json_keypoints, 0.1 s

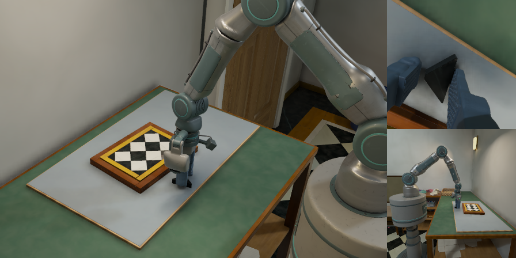R 514 92 34, -3 12 -99, -28 95 12, 37. Base. Camera -73 1024 972, 43 -71 -56, -83 -55 6
{"arm": {"points": [517.8, 78.1, 152.7, 521.9, 65.0, 30.2, 505.8, 118.9, 37.0]}, "base": [0.0, 0.0, 0.000]}

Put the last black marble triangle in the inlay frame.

{"arm": {"points": [517.5, 77.5, 150.2, 521.9, 64.4, 27.7, 505.8, 118.3, 34.5]}}
